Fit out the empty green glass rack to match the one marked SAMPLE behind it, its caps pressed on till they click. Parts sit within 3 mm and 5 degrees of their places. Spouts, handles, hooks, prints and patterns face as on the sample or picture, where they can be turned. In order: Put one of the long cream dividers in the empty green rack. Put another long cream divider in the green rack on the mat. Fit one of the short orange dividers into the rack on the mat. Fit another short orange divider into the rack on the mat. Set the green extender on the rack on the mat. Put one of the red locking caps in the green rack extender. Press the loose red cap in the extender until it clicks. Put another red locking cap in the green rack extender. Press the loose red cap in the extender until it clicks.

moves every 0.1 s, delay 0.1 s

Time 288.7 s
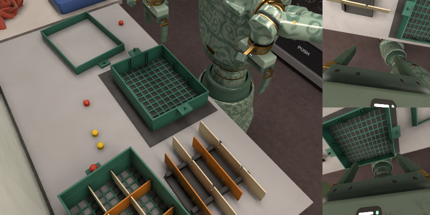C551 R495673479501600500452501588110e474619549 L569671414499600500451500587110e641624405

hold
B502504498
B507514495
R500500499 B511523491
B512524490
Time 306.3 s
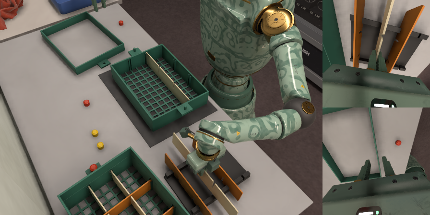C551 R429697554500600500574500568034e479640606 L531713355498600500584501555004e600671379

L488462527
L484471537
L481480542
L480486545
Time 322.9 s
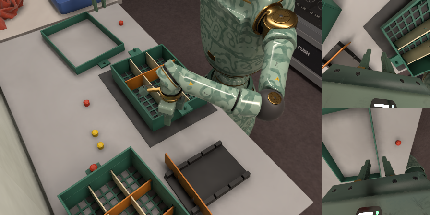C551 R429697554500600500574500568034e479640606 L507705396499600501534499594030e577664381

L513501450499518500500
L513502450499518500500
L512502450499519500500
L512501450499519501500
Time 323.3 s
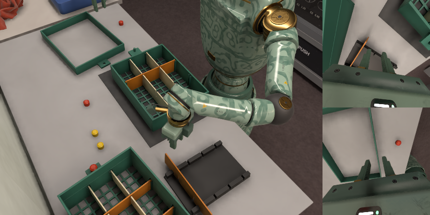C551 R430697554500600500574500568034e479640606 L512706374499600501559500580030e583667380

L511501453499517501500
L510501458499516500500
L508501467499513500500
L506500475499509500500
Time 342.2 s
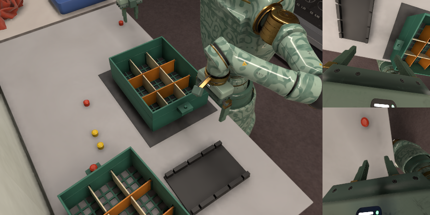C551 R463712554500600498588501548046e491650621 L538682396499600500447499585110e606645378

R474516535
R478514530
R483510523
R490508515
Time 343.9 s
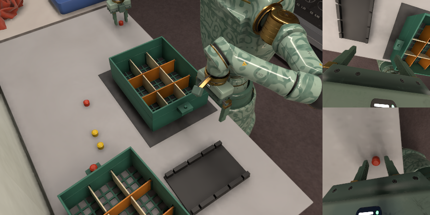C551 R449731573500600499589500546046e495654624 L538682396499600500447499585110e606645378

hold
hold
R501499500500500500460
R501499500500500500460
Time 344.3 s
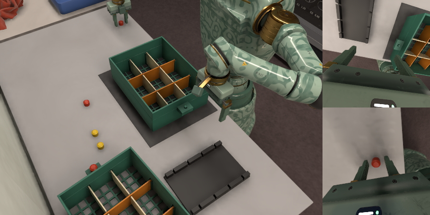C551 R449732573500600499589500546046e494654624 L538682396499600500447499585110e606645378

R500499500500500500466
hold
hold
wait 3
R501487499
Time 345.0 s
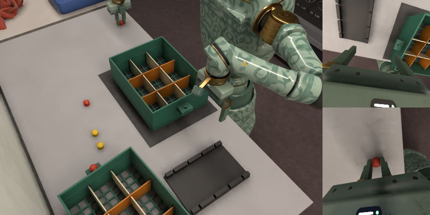C551 R449732573500600499589500546023e494654624 L538682396499600500447499585110e606645378

R502474494
R506467482500499500500
R509466470
R511471462500499500500e482488485
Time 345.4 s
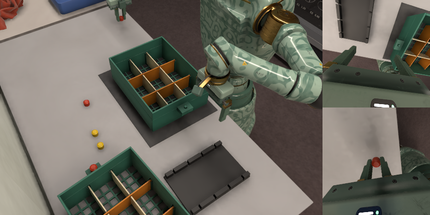C551 R450721567499600499588501547023e495653624 L538682396499600500447499585110e606645378

R513477457
R514481455500499500500
R514485453
R514488452499499500500
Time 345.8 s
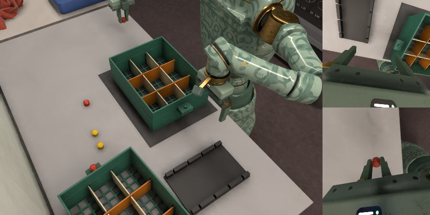C551 R456711548499600500587500548023e486648616 L538682396499600500447499585110e606645378

R515490452499498500500
R515491453
R515491452499499500500
R515492452499499499500
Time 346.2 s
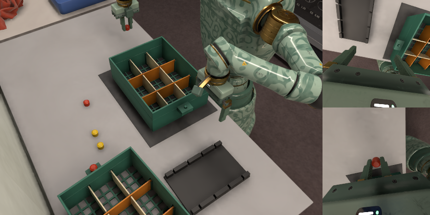C551 R462707527499600500586501550023e475644600 L538682396499600500447499585110e606645378

R515493452499499500500
R514494455499499500500
R513494459499499500500
R510496468499499500500
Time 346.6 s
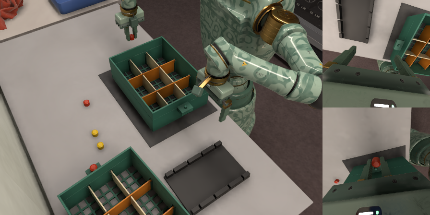C551 R469704507500600500586500551023e467643580 L538682396499600500447499585110e606645378

R507497477
R504501488
R501504497
hold
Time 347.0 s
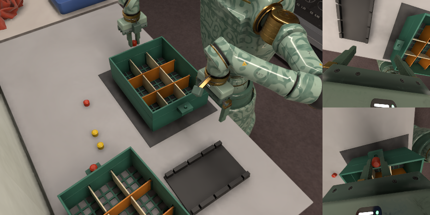C551 R471704498500600499585500552023e466642570 L538682396499600500447499585110e606645378

R500501501
hold
hold
R501503501501499500500
R501507501502499499500
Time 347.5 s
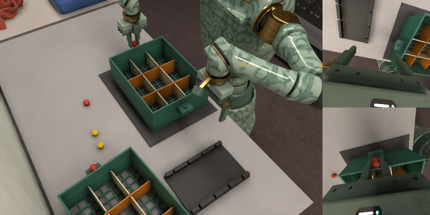C551 R471704498500600499585501552023e466643570 L538682396499600500447499585110e606645378

R501508501
R500507500
R500507500
R501507500
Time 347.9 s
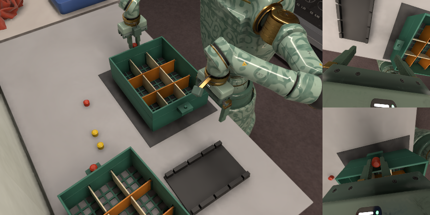C551 R471708498501600501585499553023e465644569 L538682396499600500447499585110e606645378

R501506500
R500505501
hold
hold
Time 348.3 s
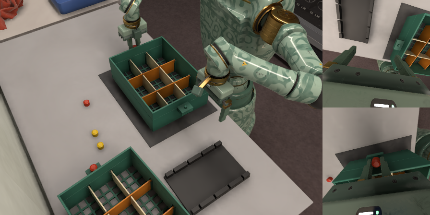C551 R471710498501600501585499553023e465646569 L538682396499600500447499585110e606645378

R500501500500500500510
R501501500500500500509
hold
hold
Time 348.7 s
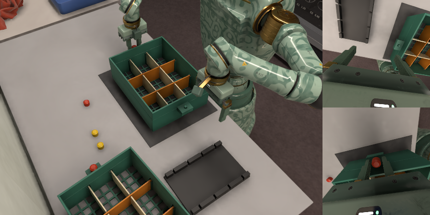C551 R471711498501600501585499553032e465646569 L538682396499600500447499585110e606645378

R500494501
R500485501
R500482501
R500488501
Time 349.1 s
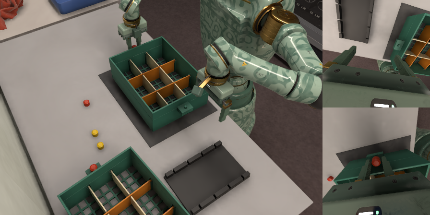C551 R471708498501600501585499553032e465645569 L538682396499600500447499585110e606645378

R500494500
hold
hold
R501500501500500500468
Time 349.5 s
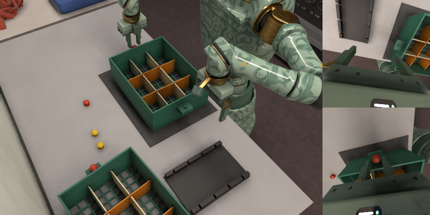C551 R471704498501600501585499553032e466643569 L538682396499600500447499585110e606645378

hold
R500499500
R500499500
R500500500
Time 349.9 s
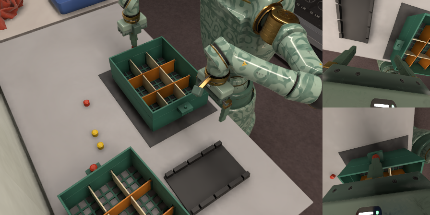C551 R471704498501600501585499553000e466643569 L538682396499600500447499585110e606645378

R500505500
R501509500
R501510501
R501513501
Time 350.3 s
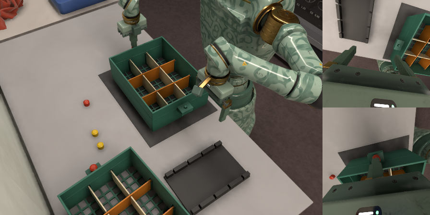C551 R471706498501600501585499553000e465643569 L538682396499600500447499585110e606645378

R501514501
R501513501501500499500
hold
hold
R501504501
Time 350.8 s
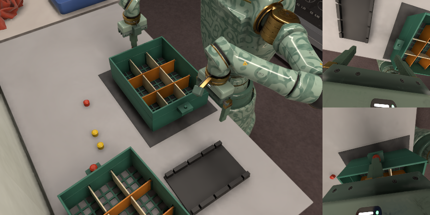C551 R471706498500600500585500553000e465644569 L538682396499600500447499585110e606645378

R501495501
R501483501
R501473500
R501475500 L501499500
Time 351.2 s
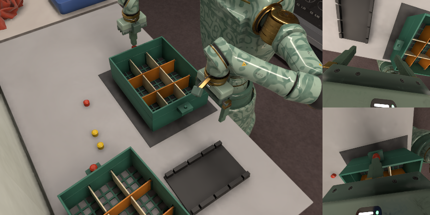C551 R471701498501600501585499553000e466642569 L538682396499600500447499585110e606645378

R500483500
R500491500
hold
hold
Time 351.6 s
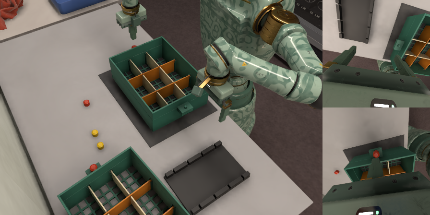C551 R471695498501600501585499553000e466637570 L538682395499600500447499585110e606645378

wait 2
R500500501
B501501504
B502505515
B504511530
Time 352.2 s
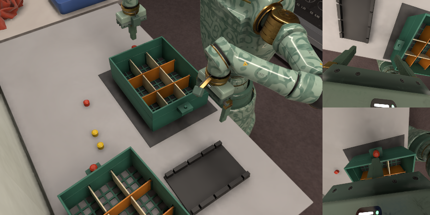C551 R471695497501600501584499554000e466637569 L539682395499600500446499584110e607645378

B507517545
B509521557
B509524564
B509525568
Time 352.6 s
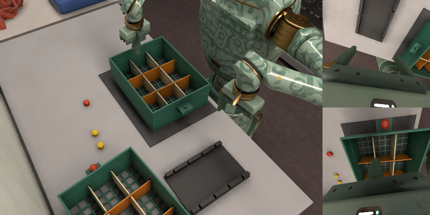C551 R477695471501600501575499566000e462637545 L559682380499600500434499575110e626645374

B509525568
B509524564
B508521556
B507516545
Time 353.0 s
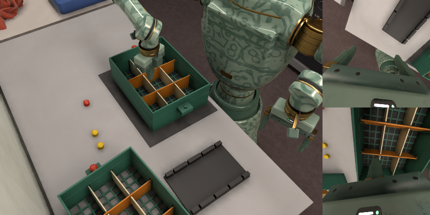C551 R492695437500600501561499580000e461637506 L590683364499600500420499560110e657645372

B505511531
B502505515
hold
hold
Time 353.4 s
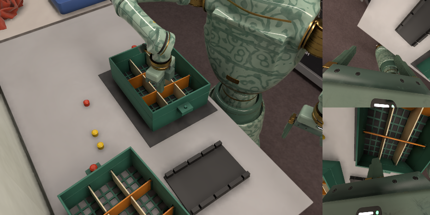C551 R499695425500600502554499584000e464637488 L603683360499600500416499554110e672645374

hold
hold
hold
hold
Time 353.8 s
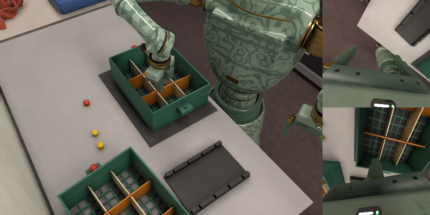C551 R499695426500600501554499584000e464637488 L603682361499600500416499554110e672645374

R487500503500502500540
R473501505500505500540
R462501508500508500540
R454502509500509500512
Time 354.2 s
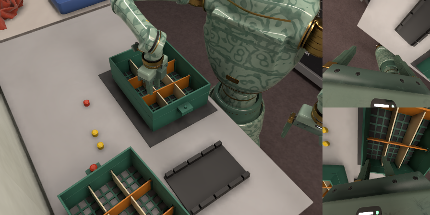C551 R491695427501600501559499581043e463638491 L603682361499600500416499554110e672645374

R451502509500509500500
R451501510500510501500
R451501510500510501500
R451502509500509501500
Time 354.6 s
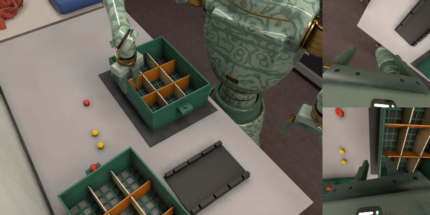C551 R469696431501600501570499571046e460639501 L602682361499600500416499554110e672645374

R451504509500509501500
R451505509500510501500
R452508510500509501500
R454513509499509501500
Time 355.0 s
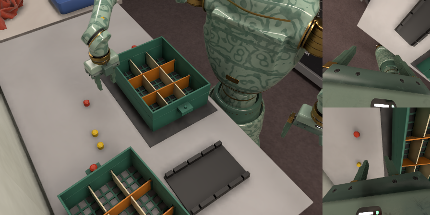C551 R447698435501600501580499560046e459640505 L602682361499600500416499554110e672645374

R456520508499509501500
R460526508500508501500
R470532506500505501500
R480534503500503501500
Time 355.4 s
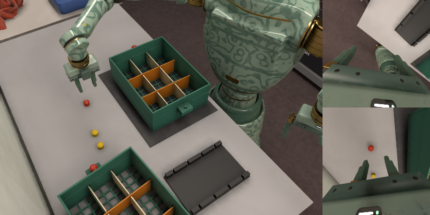C551 R429708439501600500587499550046e459645504 L602682361499600500416499554110e672645374

R489530501500502501500
R496524500
R500516500
R500508500
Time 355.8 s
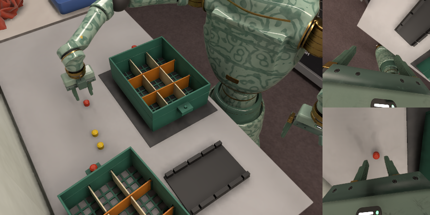C551 R424721439501600500588499548046e459652501 L602682361499600500416499554110e672645374

R500503500
hold
hold
hold
R501506501499501500500
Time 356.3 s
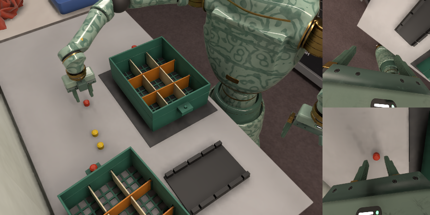C551 R424722439500600500588500548046e459653500 L602682361499600500416499554110e672645374

R501513501
R501516500
R501516500
R500512500
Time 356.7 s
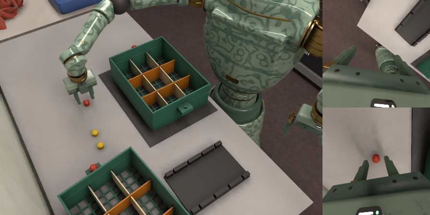C551 R424727439501600499588500547046e459656500 L602682361499600500416499554110e672645374

R500508501
R500504501
hold
hold
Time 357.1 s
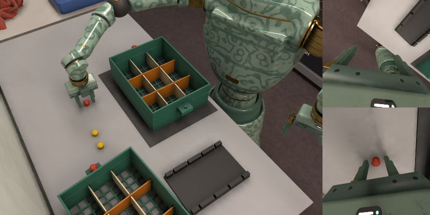C551 R424731439500600499588500547046e459658500 L602682361499600500416499554110e672645374

R500499500500500500460
R500499500500500500460
R501499500500500500466
hold
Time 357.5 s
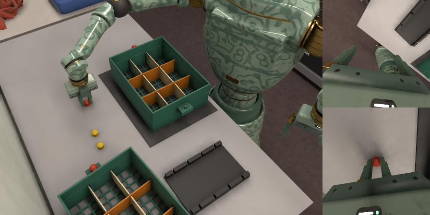C551 R424731439501600499588500547023e459658500 L602682361499600500416499554110e672645374

hold
hold
R501487500
R503472500
R509461498
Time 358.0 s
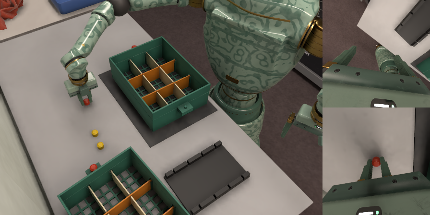C551 R424727439500600499588500547023e459657500 L602682361499600500416499554110e672645374

R517456496
R527458494
R534464493
R540470492500499500500
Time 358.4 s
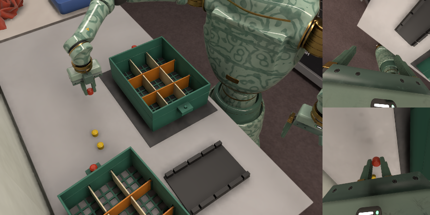C551 R434709437500600499588500547023e459648504 L602682361499600500416499554110e672645374

R544475491
R547479490500499499500
R548482489
R549486490500499499500
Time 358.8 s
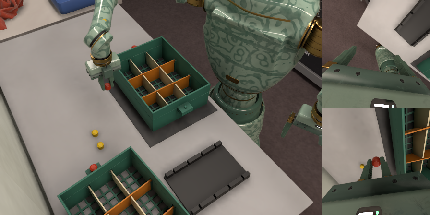C551 R453699433500600499587501549023e459642505 L602682361499600500416499554110e672645374

R550488489
R551490489500499499500
R551492489
R550494489500499499500
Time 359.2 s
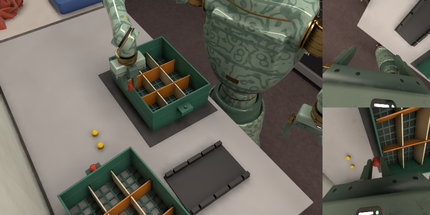C551 R475694428500600499587501550023e460639500 L602682361499600500416499554110e672645374

R550495490
R551496490500499499500
R551498489
R551501489500499500500
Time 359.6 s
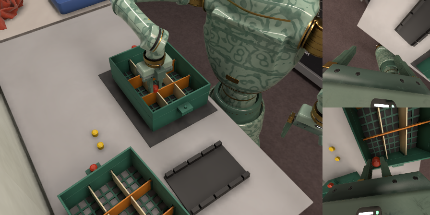C551 R497692423500600500586500551023e463638489 L602682361499600500416499554110e672645374

R549505490
R544512491500499499500
R537517493
R524520496499499499500
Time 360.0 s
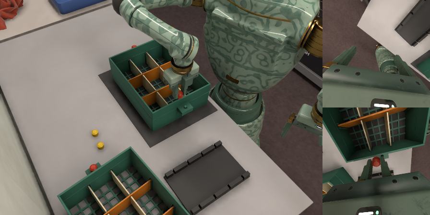C551 R517696419500600501585500552023e470640475 L603682361499600500416499554110e672645374

R512520498
R504515500
R501509500
hold
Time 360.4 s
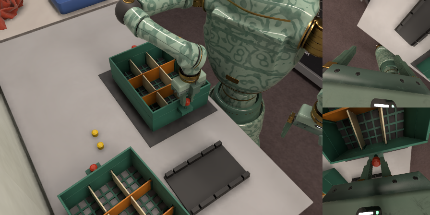C551 R522703418501600500585500552023e472645470 L602682361499600500416499554110e672645374

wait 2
R500500501
hold
R499500501
R499500501
R500500501
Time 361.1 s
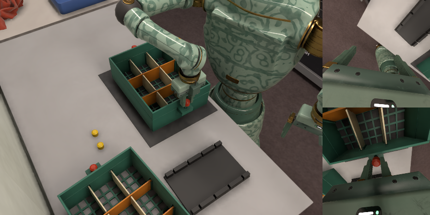C551 R522704418501600500585500552023e472646470 L603682361499600500416499554110e672645374

hold
hold
R500501501501500501500
R499503501502500501500
R499505500
